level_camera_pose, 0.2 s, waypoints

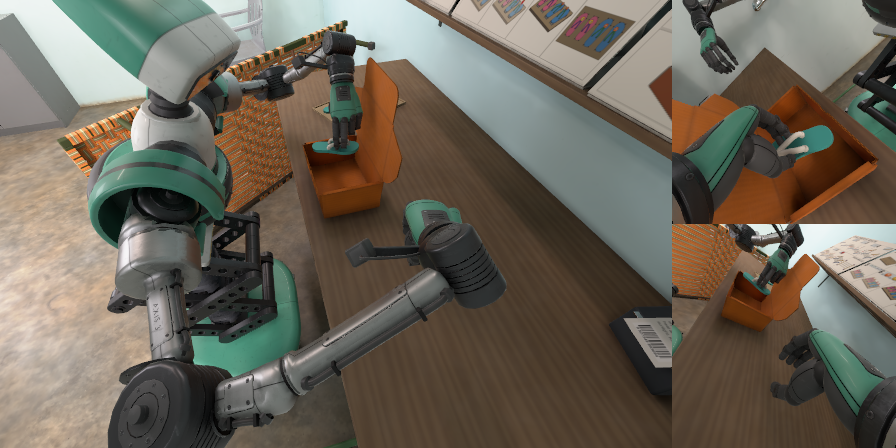R 111 410 313, 2 97 25, 8 -25 96, 38, tips 15 20 124, 21 73 125, 3 74 125, -12 74 122, -28 76 109. L -10 445 684, -1 100 -1, -10 1 100, 18, tips 15 -28 124, 23 -63 126, 6 -60 124, -10 -43 56, -22 -42 51. Base. Camera 1369, -3 75 66, 100 4 0
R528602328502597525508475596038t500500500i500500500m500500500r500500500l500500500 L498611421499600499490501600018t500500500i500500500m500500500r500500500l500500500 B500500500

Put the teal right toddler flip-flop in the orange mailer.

R528602328502597526508474596038 L501616408499600499478501598004t503486496i498511496m500502499
